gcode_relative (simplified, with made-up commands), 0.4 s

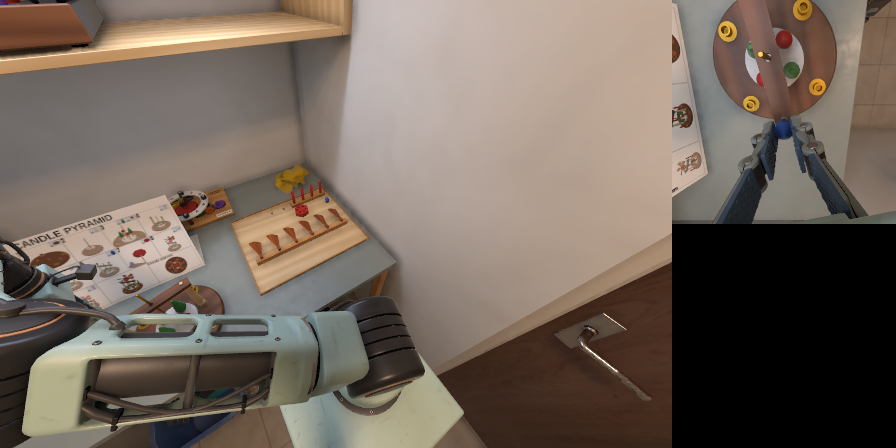R 454 481 218, 0 0 -100, -97 -25 0, 19. Base. Camera -13 93 789, 57 -35 -74, -53 -85 0

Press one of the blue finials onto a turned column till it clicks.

G91 G1 X-0.3 Y0.4 Z-6.1 A-0.2 B-0.2 C-0.7 S8.5
